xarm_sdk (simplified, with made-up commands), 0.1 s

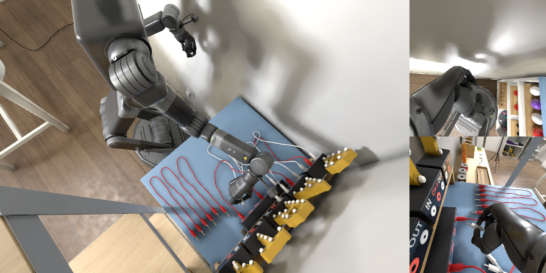R 263 -616 61, 14 -40 -91, -99 -8 -11, 1, tips 18 35 106, 19 56 108, 7 45 62, -10 43 56, -22 42 51. L 261 114 110, 3 -64 -77, -54 -66 53, 8, tips 18 -31 106, 18 -63 108, 7 -44 74, -10 -41 66, -21 -39 60. Base. Camera 77 -608 940, 13 33 -94, 95 -30 3
right.set_servo_cartesian([262.8, -615.7, 60.7, -172.9, -23.8, -88.1])
right.set_gripper_position(7)
right.move_thumb(18.0, 34.9, 106.2)
right.move_index(18.9, 56.3, 108.4)
right.move_middle(6.6, 45.2, 62.5)
right.move_ring(-9.7, 42.7, 55.9)
right.move_little(-21.9, 42.0, 50.5)
left.set_servo_cartesian([260.8, 114.0, 109.9, 145.7, -21.3, -25.4])
left.set_gripper_position(68)
left.move_thumb(17.5, -30.7, 106.3)
left.move_index(18.2, -63.0, 108.2)
left.move_middle(6.5, -43.7, 73.7)
left.move_ring(-9.8, -40.6, 65.9)
left.move_little(-21.3, -38.8, 59.5)
base.move(0.0, 0.0, 0.0)

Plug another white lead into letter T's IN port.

right.set_servo_cartesian([262.6, -630.2, 78.4, -172.2, -24.1, -79.2])
right.set_gripper_position(0)
right.move_thumb(18.9, 40.8, 103.8)
right.move_index(19.8, 50.6, 105.6)
right.move_middle(6.6, 45.2, 62.4)
right.move_ring(-9.9, 42.1, 56.2)
right.move_little(-21.3, 41.3, 51.0)
left.set_servo_cartesian([260.9, 114.2, 109.9, 145.7, -21.3, -25.4])
left.set_gripper_position(69)
left.move_thumb(18.0, -30.7, 106.1)
left.move_index(18.2, -63.7, 108.2)
left.move_middle(6.5, -43.0, 73.7)
left.move_ring(-9.9, -40.3, 65.2)
left.move_little(-21.1, -38.8, 59.7)
base.move(-0.1, 0.3, 0.0)
